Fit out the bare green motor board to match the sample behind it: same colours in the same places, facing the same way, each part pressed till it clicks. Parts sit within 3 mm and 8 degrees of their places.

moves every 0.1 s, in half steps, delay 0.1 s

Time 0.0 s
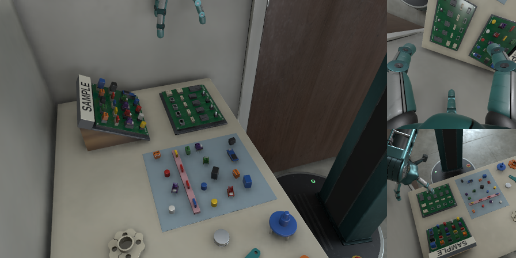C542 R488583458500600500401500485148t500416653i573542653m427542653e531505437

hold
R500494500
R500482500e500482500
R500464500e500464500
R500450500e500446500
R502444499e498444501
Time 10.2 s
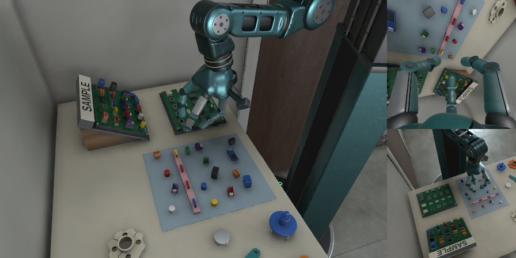C542 R505615379460590484410458490039t500471653i524514652m476514652e568560421

R567500416476544461500t500503499i496498499m504498499
R571502423483548454500t500512495i485491493m515491493
R570522433493550456500t500504500i498499500m502499500
R563546446501548458500t500508498i491495496m509495496
R544572461511536466500t500496502i504503503m496503503
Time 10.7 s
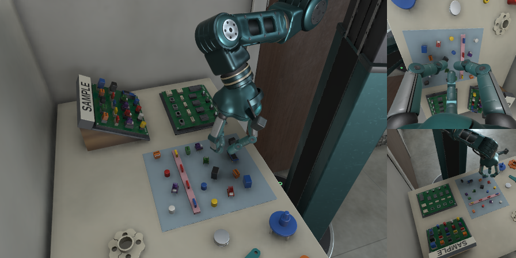C542 R523619361486598487406491533015t500482651i513508650m487507650e564560418

R524584477517524474500t500501500i499499500m501500500
R507578489517510481500t500509496i490494495m510494495
R501560495512504489500t500500501i500500501m500500501
R499536498506500494500i506503503m494503503
R500516500
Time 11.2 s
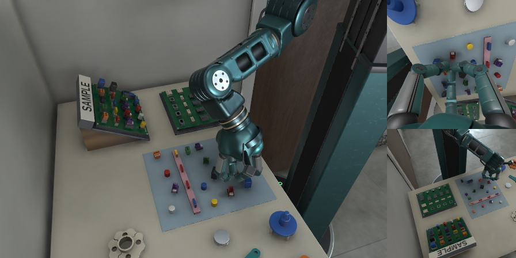C542 R527636358500600500410500543012t500483651i511507650m489506650e555560410

hold
hold
R500500500
hold
hold
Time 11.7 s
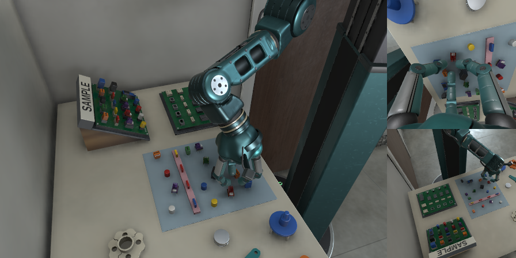C542 R527637358500600500409500542021t500481652i516509652m484509652e555560410

hold
R496514498500508500500
R495528496500512500500
R495534496500510500500
R497530499
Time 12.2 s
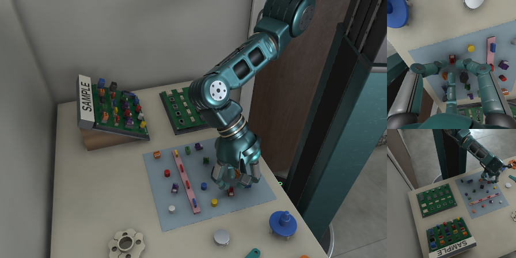C542 R526641357500600500412500548021t500481652i516509652m484509652e554559409

R500526500
R500520500
R500510500
R500504500
hold
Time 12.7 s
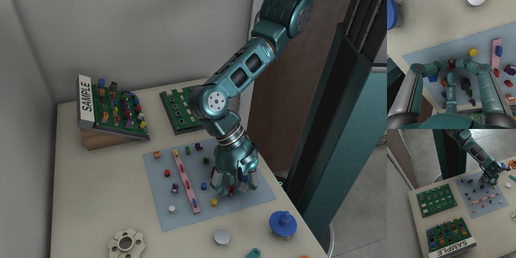C542 R526646357500600500412500548021t500481652i516509652m484509652e552559408

Rt500505500i496498500m504498500
hold
Rt500505500i496497500m504497500
Rt500505500i495497500m504497500
Rt500499500i499500500m504497500
Rt500501499i498499499m502499499
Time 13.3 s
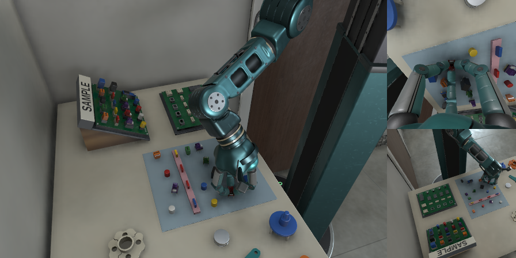C542 R526646357500600500412500548011t500486653i513507653m488507653e552559408

Rt500505497i494496496m505497496
Rt500508497i491495495m507496495
hold
hold
R495466507492492502500i492495496m506497497
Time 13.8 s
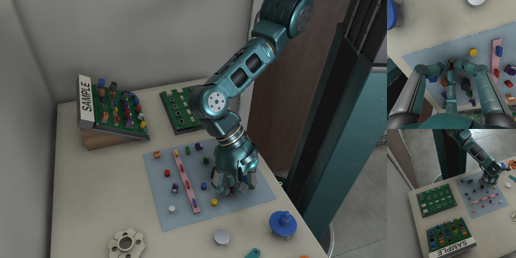C542 R526646357500600500412500548009t500487652i512507652m490506651e552559408

R490434519486480503500i492495496
R480436541482458508500i491494496
R468460562484438516500t500507496i490494495m507496496
R460482576490428522500t500508496i490493494m508495496
R457494582499426526500t500509495i489493493
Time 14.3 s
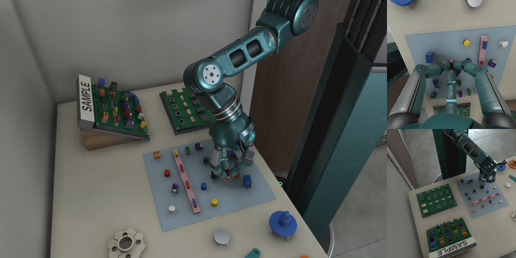C542 R521634366494599486401497517009t500487652i512507653m490506651e559560415

R456500592507428528500t500509496i489493494
R456502601516430528500i489493494
R461500610525434523500i490493494
R468500613530438517500i489493494
R474500616534442508500i489492494
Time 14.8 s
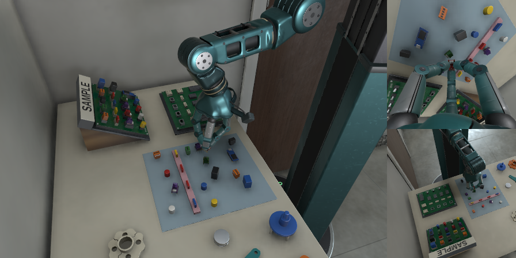C542 R510634391482598488412478457009t500487652i512507652m490506652e564560418

R479500618535444501500i489492494
R489500619531442489500i489492494
R497500617526438481500i489492494
R502500612516436475500i490492494
R505502601507438473500i490492494m508495496
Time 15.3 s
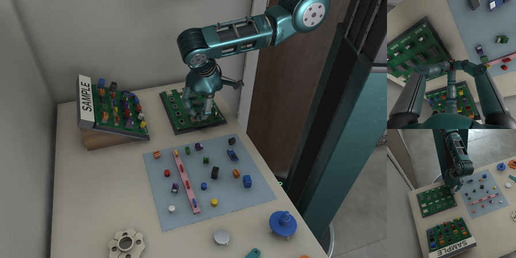C542 R506634420490600502447497416009t500487652i512507653m490506652e565560418

R507510577500450475500i490492493
R504516551496464481500i490492493
R503514526497480490500i490492493
R500510509i490492494
Rt500506497i493493496m504497498
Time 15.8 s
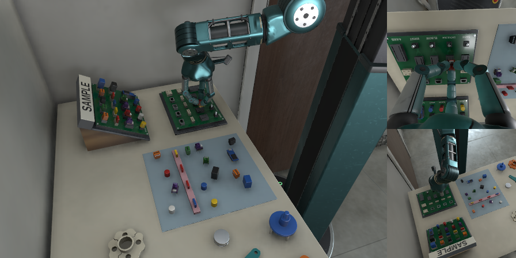C542 R508637435506600499477501403009t500487652i512507652m490506652e563560417

Ri493493496m504497498
Ri493493496
Ri493493496
Ri493493496
Ri493493496
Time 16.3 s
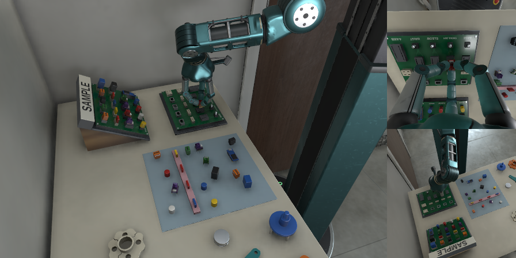C542 R508637435506600500477501403009t500487652i512507653m490506652e563560417

Ri493493496
R497508502501504502500i493493496
R494516501502508503500i493493495m504497498
R494516501502506503500i493493495m504497498
R497512499t500507497i493493495
R500510500i493493496
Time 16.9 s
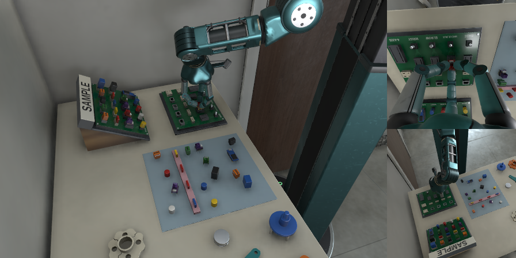C542 R507640435504600501473502404009t500487652i512507652m489506652e562560417

R500508500i493493496
Ri493493496
R500502500i493493496
Ri493493495
Ri493492495
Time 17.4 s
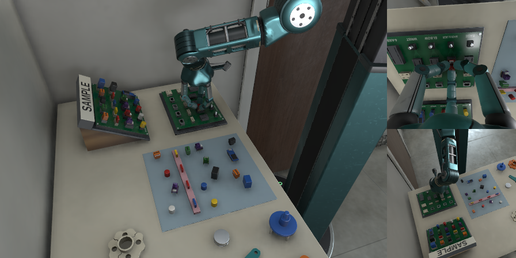C542 R507641435504600501473502404009t500487652i512507652m489506652e561560417

Ri493492495
R500502500i493492496m504497498
Ri493492496m504497498
R500502500i493492496m504497498
Ri493492495
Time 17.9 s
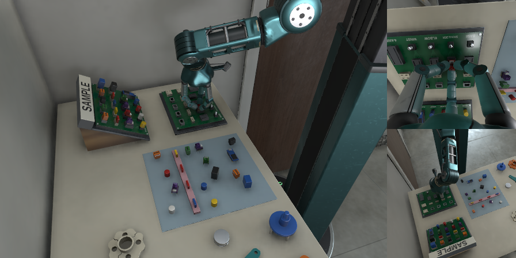C542 R507641435504600501473502404009t500487652i512507653m489506652e561560417

Ri493492495m503497498
Rt501508496i492492495m504497497
Rt500506497i495494496m503498498
Rt500502499i498498499m501499500
Rt500499500i501500500m500500501
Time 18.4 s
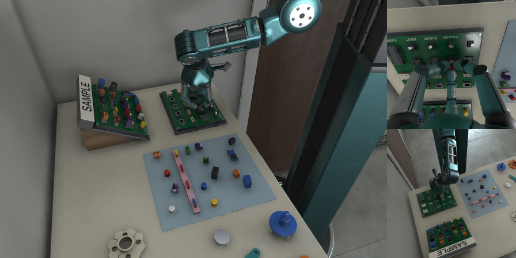C542 R507641435504600501473502404010t500487652i512507652m489506652e561560417

Rt500498500m499501500
Rt500498500i501501500m498501500
Rt500498500i502501500m497502500
Rt500497500i503502500m497502500
Rm497502500
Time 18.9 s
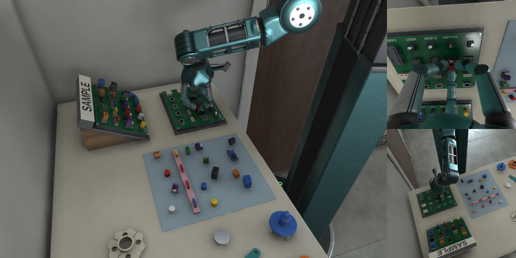C542 R507641435504600501473502404016t500483652i515508653m486508652e561560417

hold
hold
hold
R500492500
R502482499t500503500i497498500m502499500
R503478501t500505500i495497500m504498500
